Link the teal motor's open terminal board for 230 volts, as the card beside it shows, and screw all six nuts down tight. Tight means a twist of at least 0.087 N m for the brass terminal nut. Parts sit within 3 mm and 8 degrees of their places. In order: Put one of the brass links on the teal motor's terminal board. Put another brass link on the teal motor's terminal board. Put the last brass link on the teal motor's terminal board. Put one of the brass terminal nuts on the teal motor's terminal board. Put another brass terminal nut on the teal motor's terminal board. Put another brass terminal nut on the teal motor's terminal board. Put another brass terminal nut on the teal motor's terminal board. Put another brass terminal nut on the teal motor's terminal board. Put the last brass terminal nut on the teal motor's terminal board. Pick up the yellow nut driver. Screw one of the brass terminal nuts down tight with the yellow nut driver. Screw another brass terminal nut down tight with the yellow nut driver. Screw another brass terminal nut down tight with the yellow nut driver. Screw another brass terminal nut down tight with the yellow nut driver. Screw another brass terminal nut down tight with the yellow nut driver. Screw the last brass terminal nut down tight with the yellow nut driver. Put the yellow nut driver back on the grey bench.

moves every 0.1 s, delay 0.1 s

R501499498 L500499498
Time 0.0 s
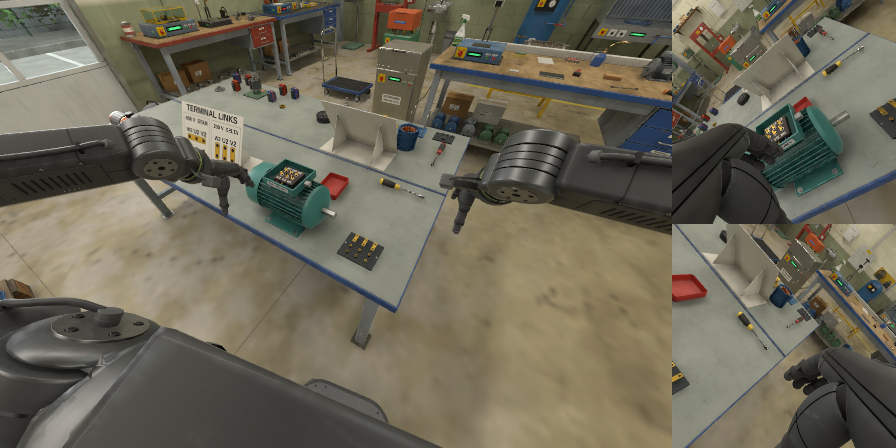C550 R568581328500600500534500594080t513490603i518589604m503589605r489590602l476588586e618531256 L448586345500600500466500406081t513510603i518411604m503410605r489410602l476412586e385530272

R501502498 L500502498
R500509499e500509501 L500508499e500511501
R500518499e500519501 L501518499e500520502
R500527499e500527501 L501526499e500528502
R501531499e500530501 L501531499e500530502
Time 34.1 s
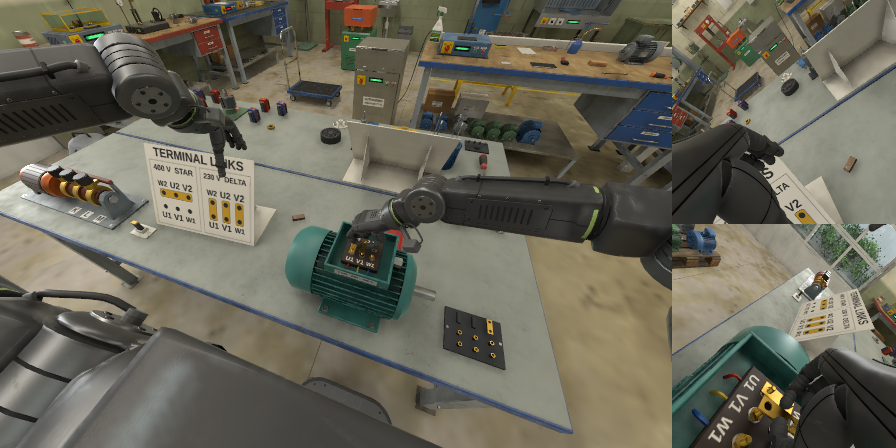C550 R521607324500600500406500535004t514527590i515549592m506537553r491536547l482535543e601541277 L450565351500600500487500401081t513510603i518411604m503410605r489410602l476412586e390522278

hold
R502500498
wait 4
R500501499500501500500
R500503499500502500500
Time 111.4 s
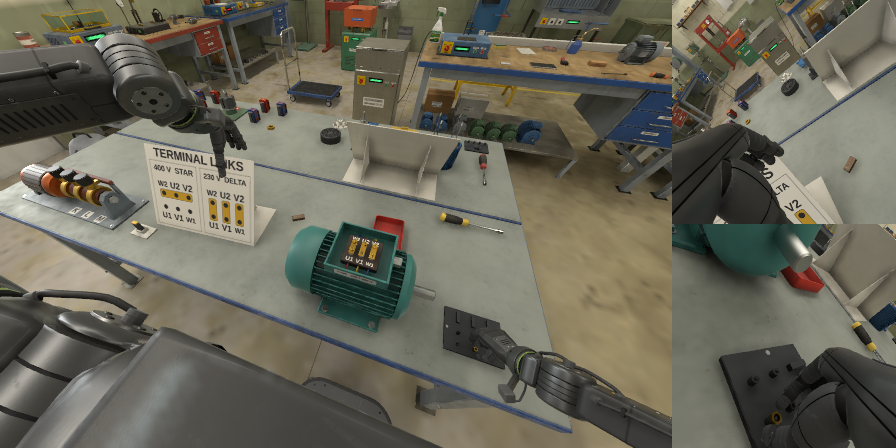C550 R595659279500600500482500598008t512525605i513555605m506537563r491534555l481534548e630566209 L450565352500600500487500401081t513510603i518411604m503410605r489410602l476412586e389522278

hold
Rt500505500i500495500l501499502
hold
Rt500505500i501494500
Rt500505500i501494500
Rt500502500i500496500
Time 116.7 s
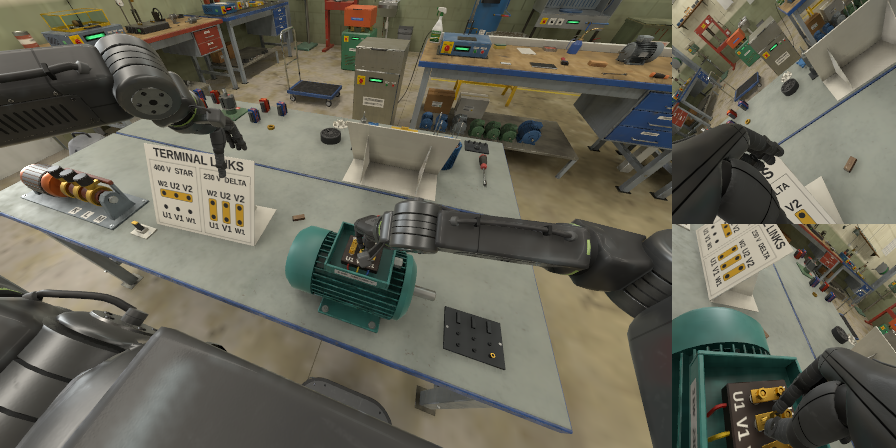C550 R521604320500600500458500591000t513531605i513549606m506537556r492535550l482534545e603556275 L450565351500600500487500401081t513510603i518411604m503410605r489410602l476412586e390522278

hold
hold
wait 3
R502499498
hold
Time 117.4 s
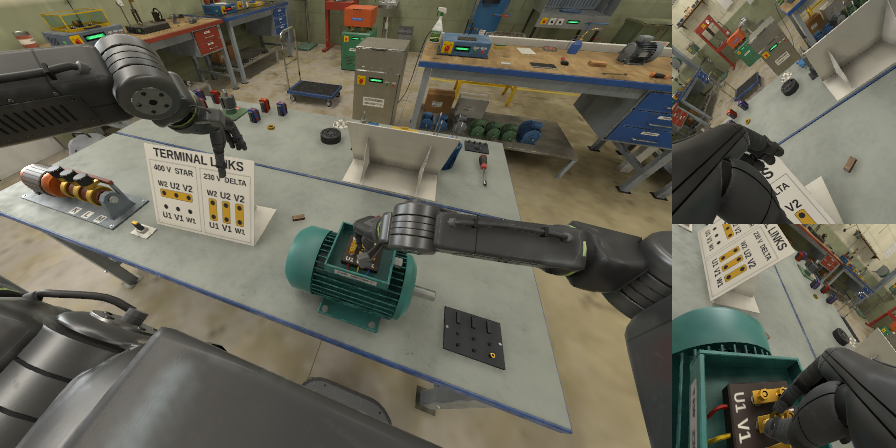C550 R520605321499600501457499590000t513531605i513549606m506537556r492535550l482534545e603557275 L450565351500600500487500401081t513510603i518411604m503410605r489410602l476412586e390522278

hold
hold
R501502499
R501504499
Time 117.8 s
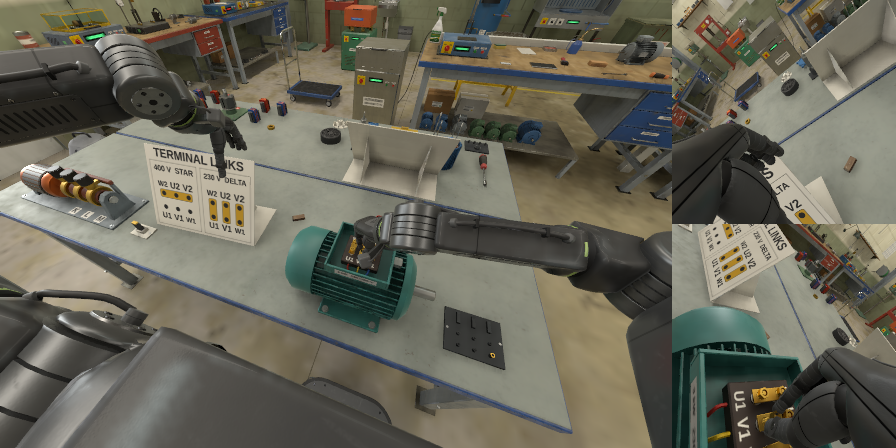C550 R521605321499600501457499590000t513531605i513549606m506537556r492535550l482534545e603557275 L450565351500600500487500401081t513510603i518411604m503410605r489410602l476412586e390522278

R501505499
R501505498
R501504498
R500503498
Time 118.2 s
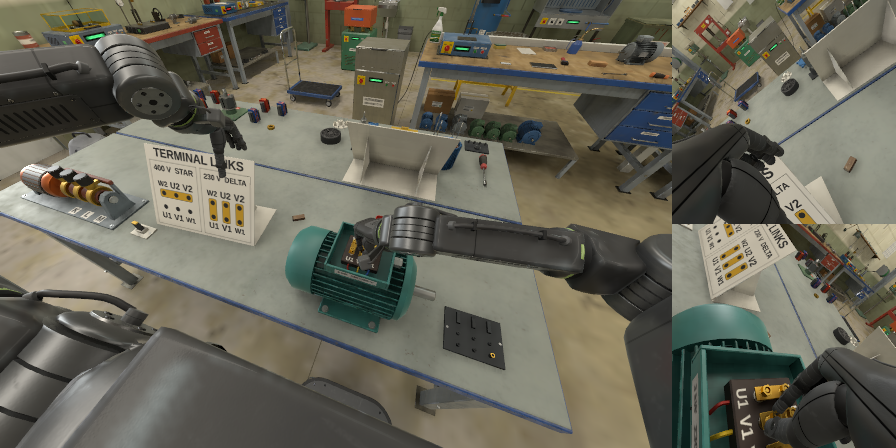C550 R521607321499600500457499590000t513531605i513549606m506537556r492535550l482534545e603558275 L450565351500600500487500401081t513510603i518411604m503410605r489410602l476412586e390522278

hold
hold
R501500499
hold
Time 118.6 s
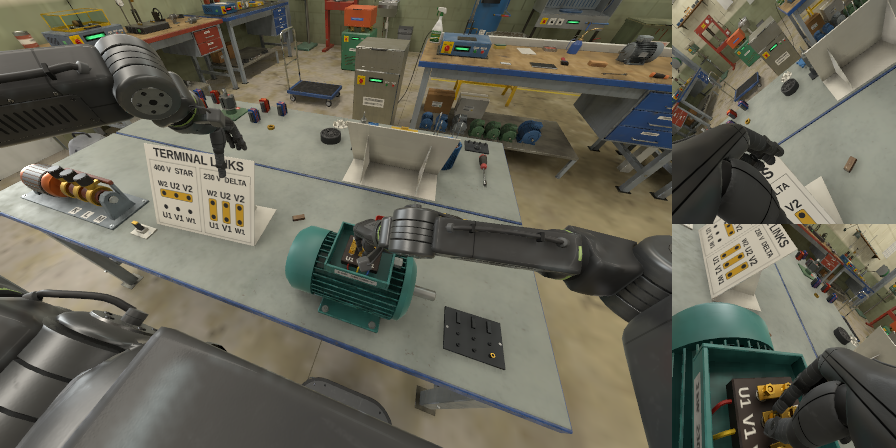C550 R521608321499600501457499590000t513531605i513549606m506537556r492535550l482534545e603558275 L450565351500600500487500401081t513510603i518411604m503410605r489410602l476412586e390522278

hold
Rt500504499i500496499
Rt500501500i500501500
Rt500499500
Rt500498500i500502500
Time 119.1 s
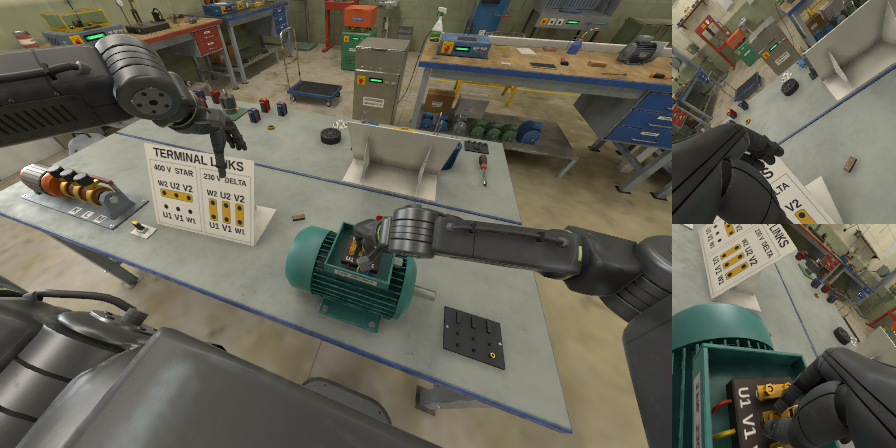C550 R521608321499600501457499590001t512530605i513550606m506537556r492535550l482534545e603558275 L450565351500600500487500401081t513510603i518411604m503410605r489410602l476412586e390522278

Rt500498500i500502500
Rt500497500i499503500
Rt500495500i499506500m500500502r500500502l500500501
Rt500496499l500500502
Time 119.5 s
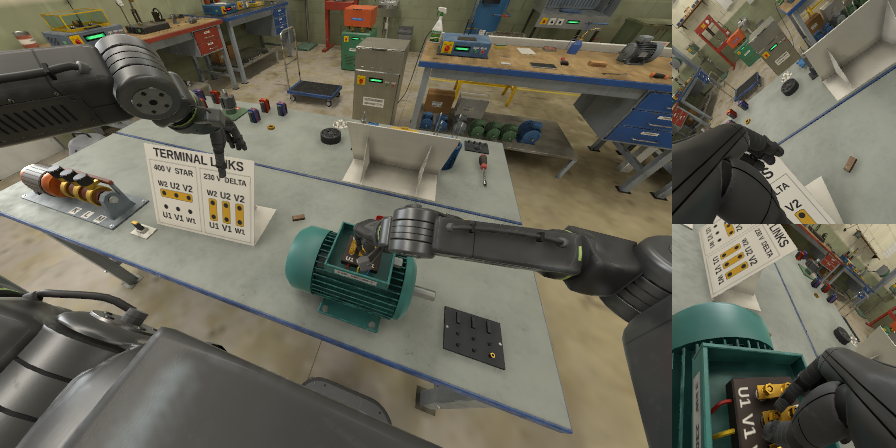C550 R521608321499600501457499590004t512527605i513552606m506537556r492535550l482534545e603558275 L450565351500600500487500401081t513510603i518411604m503410605r489410602l476412586e390522278

Rt500498499i499505499l500500503
Ri500500499m500500502r500500502l500499504
Ri500498500
Rm500500502r500500502
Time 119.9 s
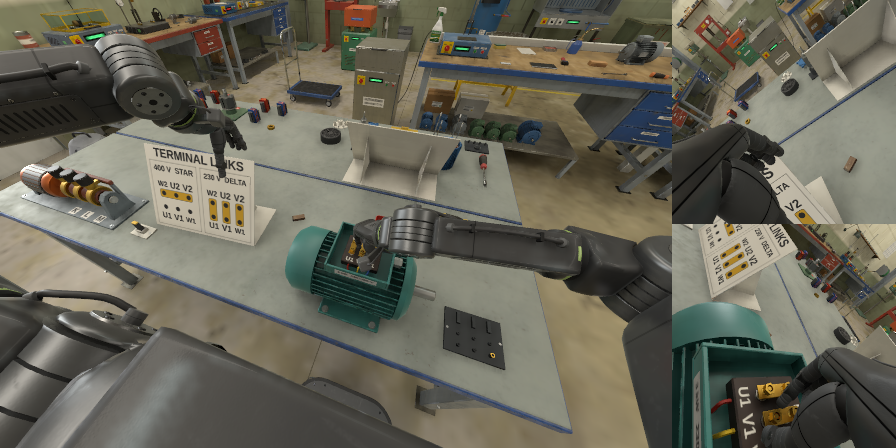C550 R521608321499600501457499590009t512524604i512556605m506537558r492535552l482534549e603558275 L450565351500600500487500401081t513510603i518411604m503410605r489410602l476412586e390522278

R501498498r500500502
R501495498m500500502
R501491499
R500485499m499500502r500499501
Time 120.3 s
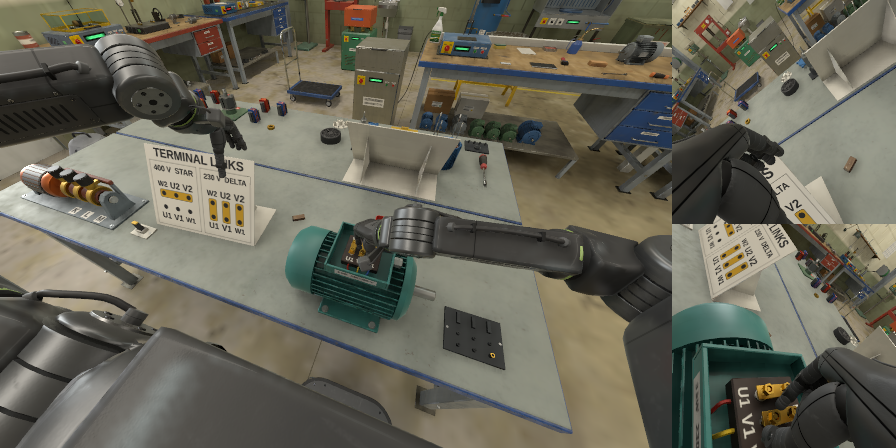C550 R521607321499600501457499590008t512524604i513554606m506537560r492535554l482533550e603558275 L450565351500600500487500401081t513510603i518411604m503410605r489410602l476412586e390522278

R506482496
R518483489500501500500
R534485482500502500500m500500501
R547488475500503500500e539488463
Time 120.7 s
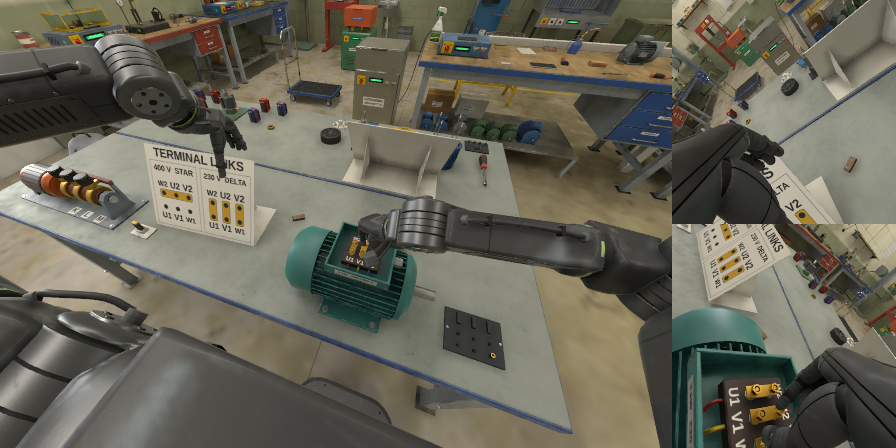C550 R524602319499600501458499591008t512524604i513554606m505537562r492534555l482533550e605555273 L450565351500600500487500401081t513510603i518411604m503410605r489410602l476412586e390522278

R556491470500503500500
R560495468499503499500
R561500467499503499500
R561504467499504499500
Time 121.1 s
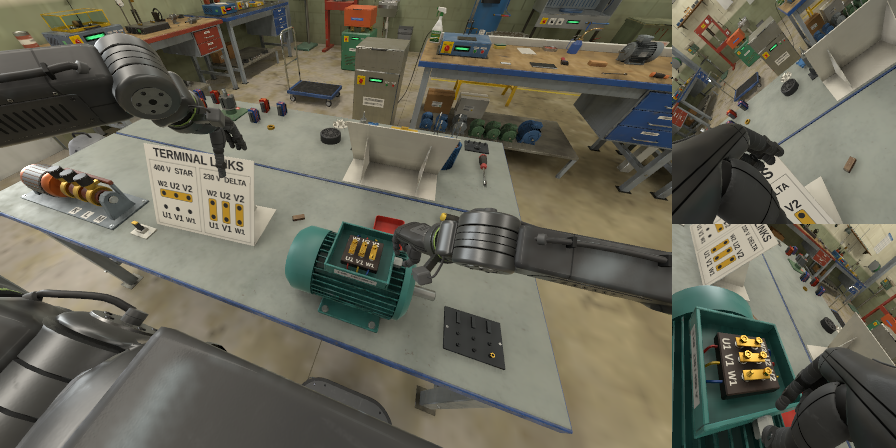C550 R539599311499600501461499592008t512524604i513554606m505536562r492534555l482533550e619552259 L450565351500600500487500401081t513510603i518411604m503410605r489410602l476412586e390522278

R561509467499504500500
R561512468499504500500
R560516468499504500500
R559520469
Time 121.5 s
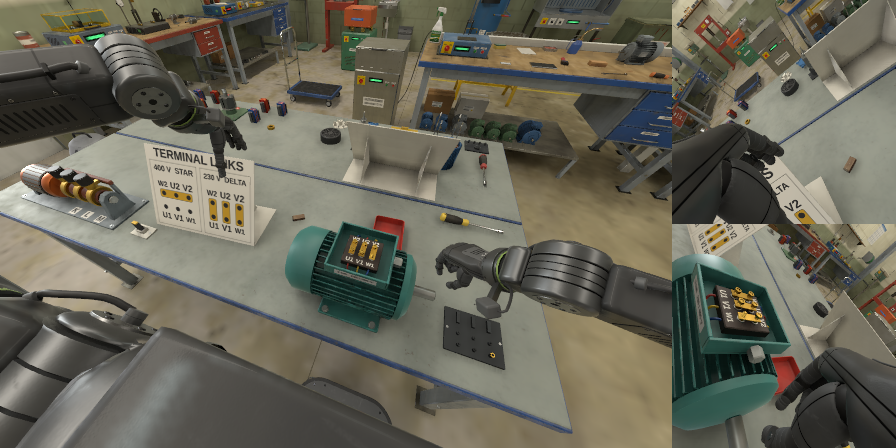C550 R563602299499600501465499594008t512524604i513554606m505536562r492534555l482533550e630552234 L450565352500600500487500401081t513510603i518411604m503410605r489410602l476412586e389522278

R557524469500503499500
R555528470500504499500
R553532472500504499500
R551537473499504500500
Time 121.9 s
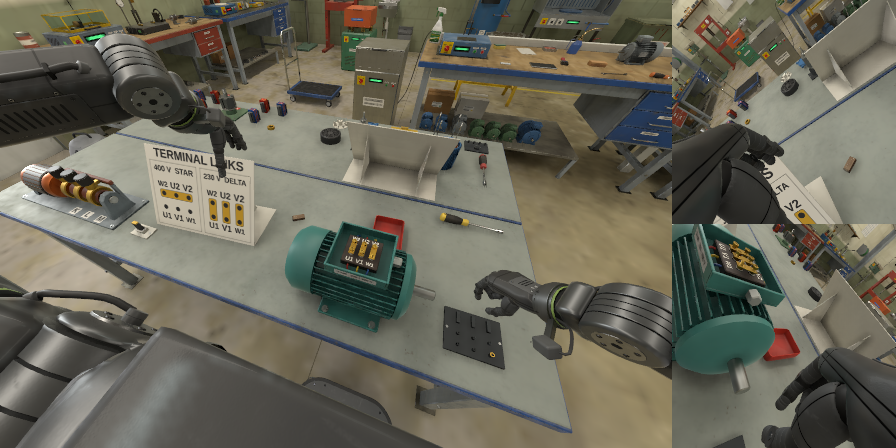C550 R582610289500600501469499595008t512524604i513554606m505536562r492534555l482533550e632552208 L450565352500600500487500401081t513510603i518411604m503410605r489410602l476412586e389522278

R547542475499504500500
R543547477500504500500
R537552480500504499500
R532557482500503499500
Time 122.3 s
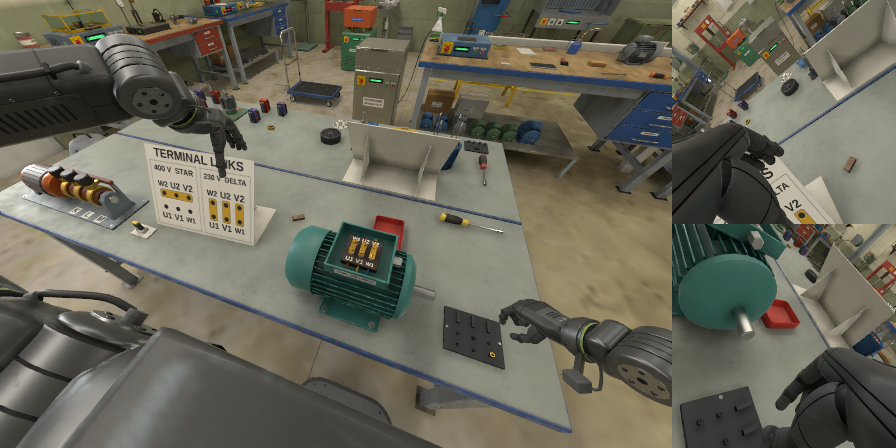C550 R598625281499600500473499596008t512524604i513554606m505536562r492534555l482533550e630551195 L450565352500600500487500401081t513510603i518411604m503410605r489410602l476412586e389522279

R525558486500503499500
R518557489500504499500
R511549493500504500500
R505538495500504500500
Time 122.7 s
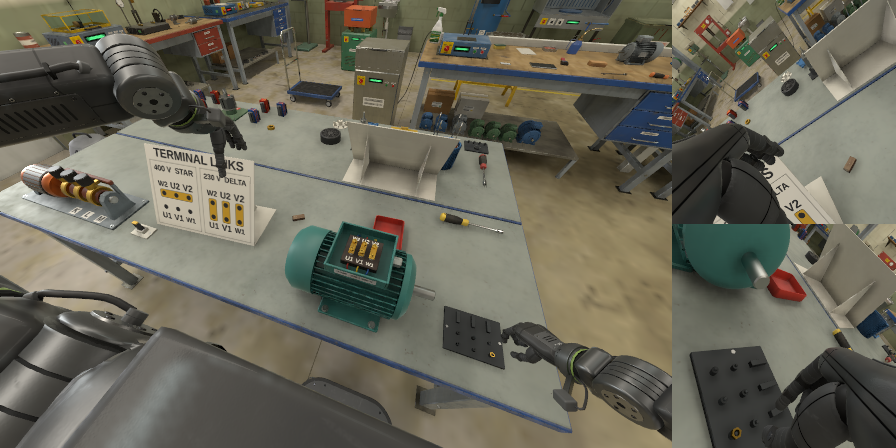C550 R606645277500600500478500597008t512524604i513554606m505536562r492534555l482533550e630554197 L450565352500600500487500401081t513510603i518411604m503410605r489410602l476412586e389522279

R502526498500503500500
R500517499500503499500
R500510499
hold
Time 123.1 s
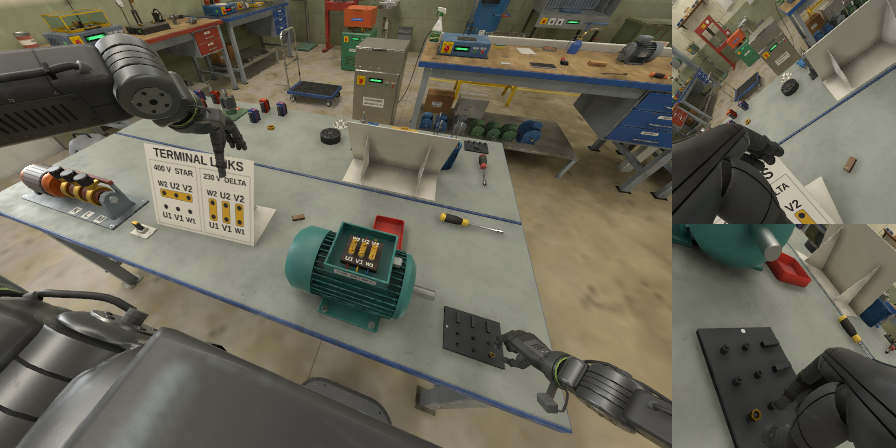C550 R607654276500600500481500598008t512524604i513554606m505536562r492534555l482533550e630559202 L450565352500600500487500401081t513510603i518411604m503410605r489410602l476412586e389522278

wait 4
R499499500
hold
R498499500
hold
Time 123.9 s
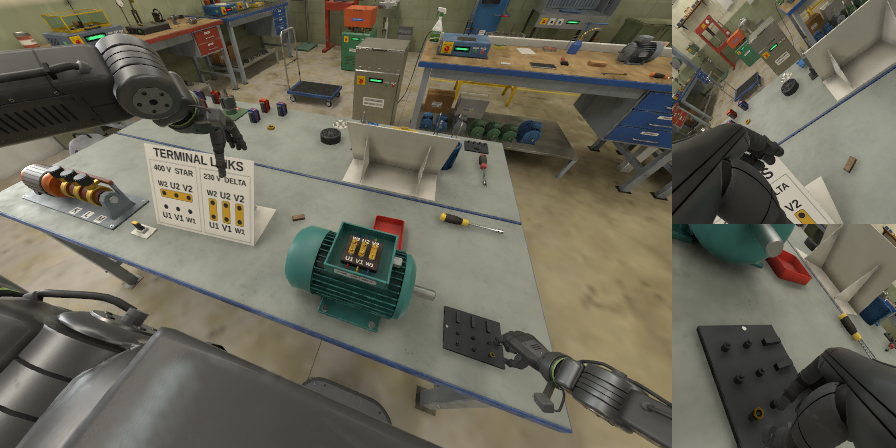C550 R607655276500600500482500598008t512524604i513554606m505536562r492534555l482533550e630560202 L450565352500600500487500401081t513510603i518411604m503410605r489410602l476412586e389522278

hold
hold
R497503499
R494506499e500504506
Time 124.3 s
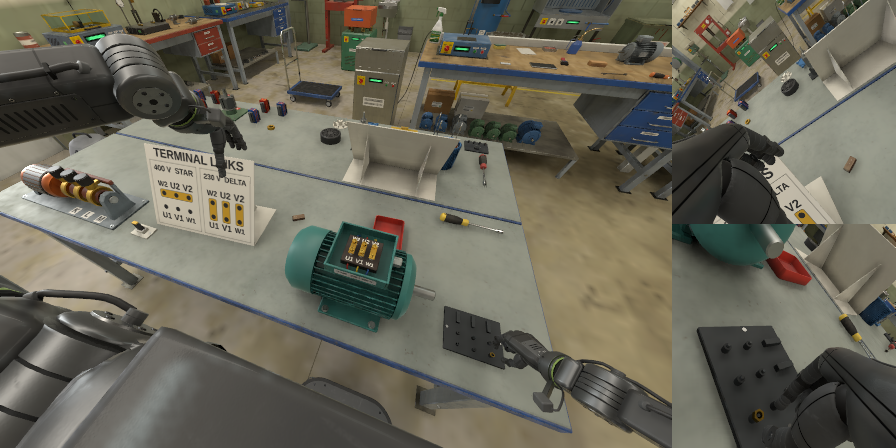C550 R607655276500600500482500598008t512524604i513554606m505536562r492534555l482533550e630560202 L450565352500600500487500401081t513510603i518411604m503410605r489410602l476412586e389522278

R493509499e500506507
R495510499e500506507
R497510499
R499508499
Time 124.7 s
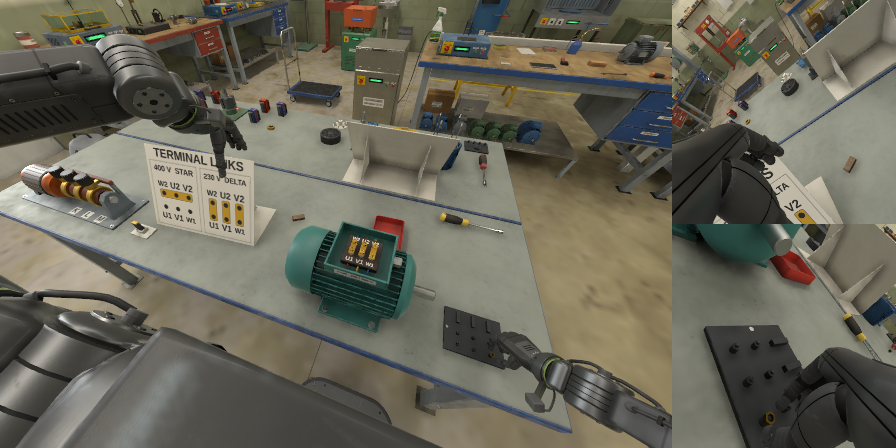C550 R605658276500600500482500598008t512524604i513554606m505536562r492534555l482533550e630561204 L450565352500600500487500401081t513510603i518411604m503410605r489410602l476412586e389522278

hold
hold
hold
Rt500502500i500496500
Rt500504500i501494500
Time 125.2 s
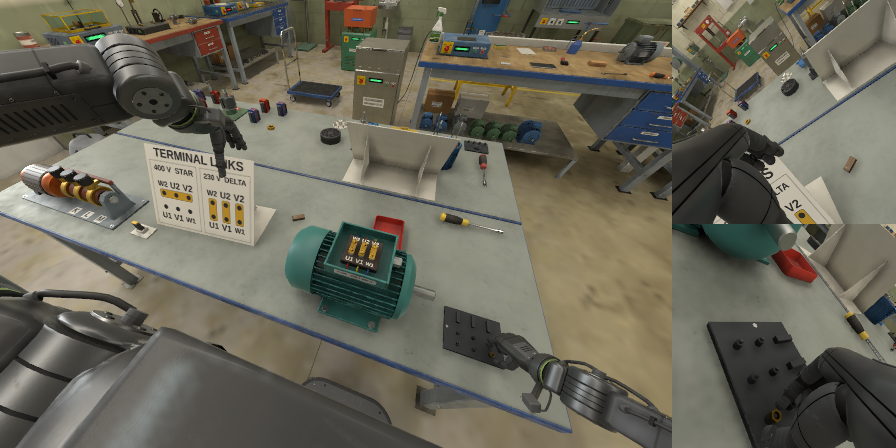C550 R605660276500600500482500598008t512524604i513554606m505536562r492534555l482533550e630563205 L450565352500600500487500401081t513510603i518411604m503410605r489410602l476412586e389522278

Ri501494500
Rt500504500i501494500
Rt500504501i500494500
Rt500502500i500499499
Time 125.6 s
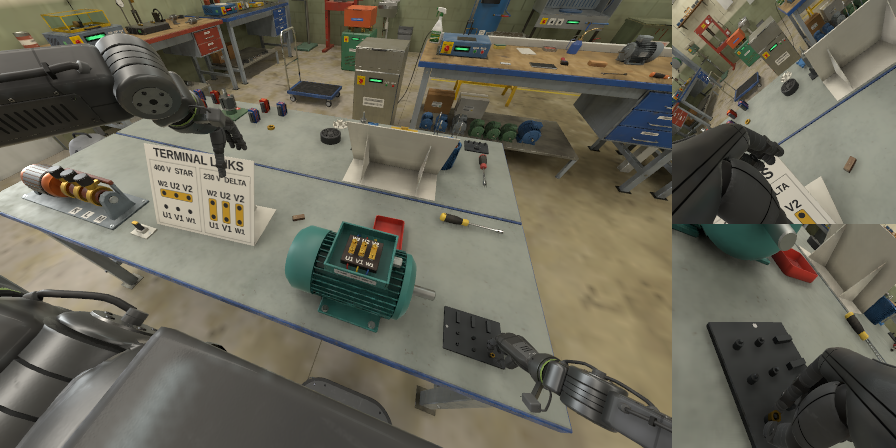C550 R605660276500600500482500598002t512528604i513549606m505536563r492534555l482533550e630563205 L450565352500600500487500401081t513510603i518411604m503410605r489410602l476412586e389522278

Rt501503499i501494498m500500499
Rt501505498i502492497m500500497r500500498l501500498
Rt501507498i502491497
Rm500500497r500500497
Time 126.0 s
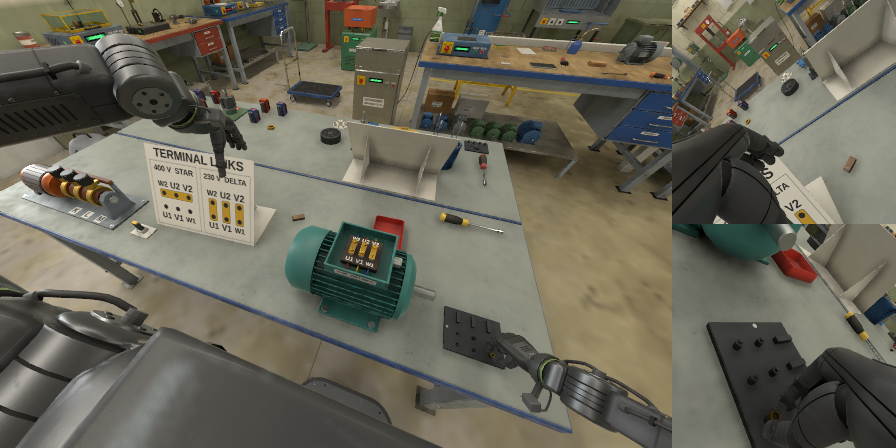C550 R605660276500600500482500598001t513529605i514548606m505537561r492534555l482533549e630563205 L450565352500600500487500401081t513510603i518411604m503410605r489410602l476412586e389522278

Rm500500497l500500498
Rr500500498
Rm500500498r500500498l500500498
hold
R499499499
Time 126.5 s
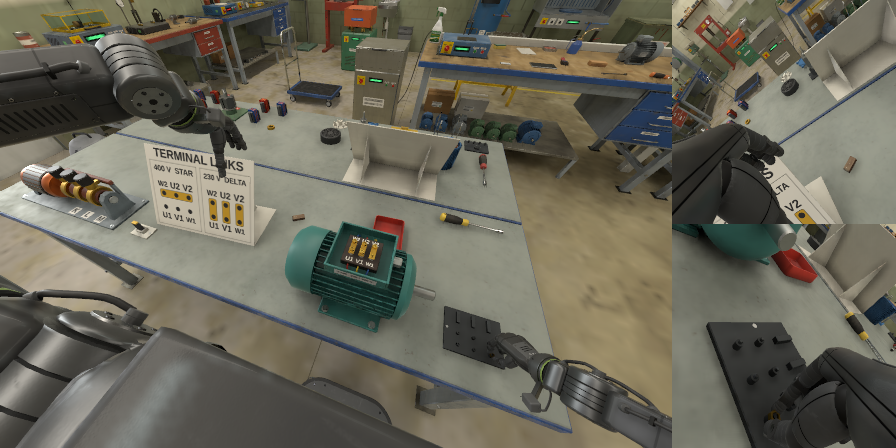C550 R605660276500600500482500598000t513529605i514547606m505537557r492534551l482533546e630563205 L450565352500600500487500401081t513510603i518411604m503410605r489410602l476412586e389522278

R499497499
R499494499m500500499r500501499l500501499
R500487499
R500482499
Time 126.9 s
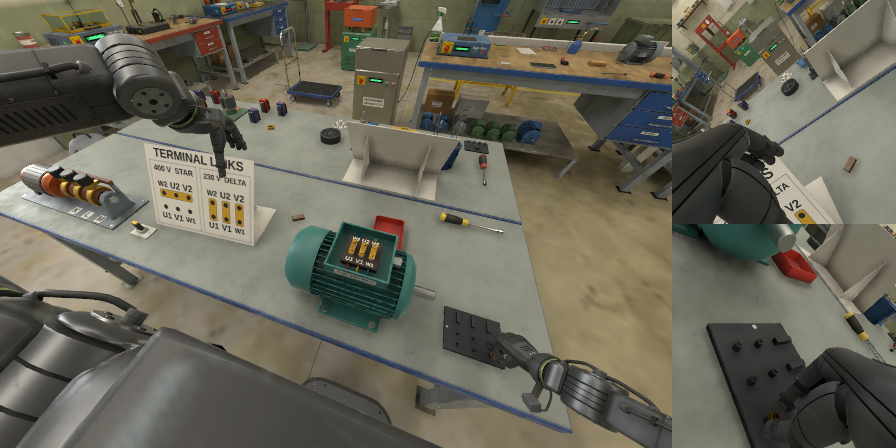C550 R605659276500600500482500598000t512529605i514547606m505537557r492534551l482533545e630562205 L450565352500600500487500401081t513510603i518411604m503410605r489410602l476412586e389522278

R500485499
R499492499
R499498499500500501500
hold
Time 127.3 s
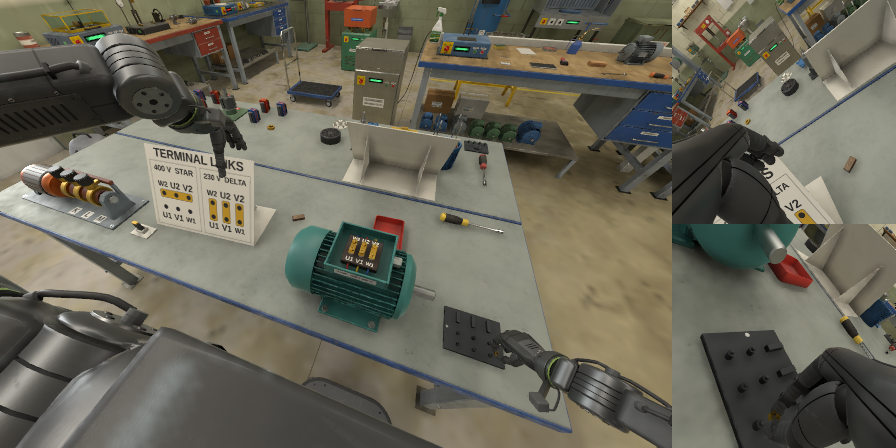C550 R605654276500600500482500598000t512529605i514547606m505537556r492535550l482534545e631560203 L450565352500600500487500401081t513510603i518411604m503410605r489410602l476412586e390522278

hold
R500499499
hold
hold
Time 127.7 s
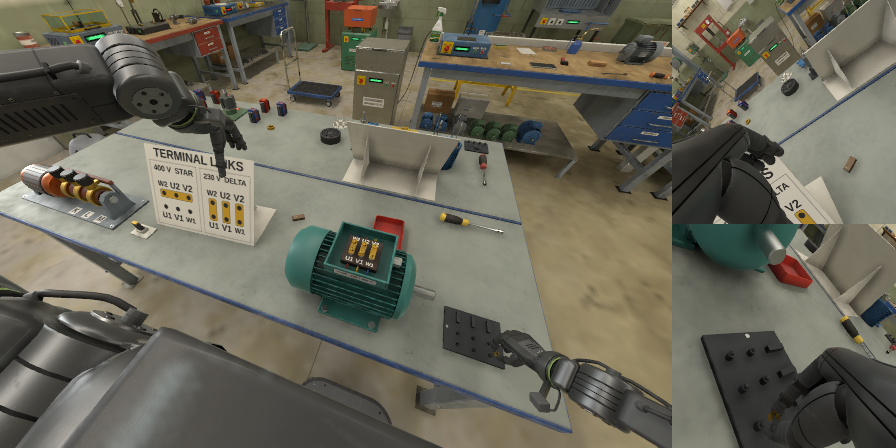C550 R605654276499600500482500598000t512529605i514547606m505537556r492535550l482534545e630559203 L450565352500600500487500401081t513510603i518411604m503410605r489410602l476412586e389522278

R500492499
R499483500500499500500
R497469501500498500500
R494457503500497500500
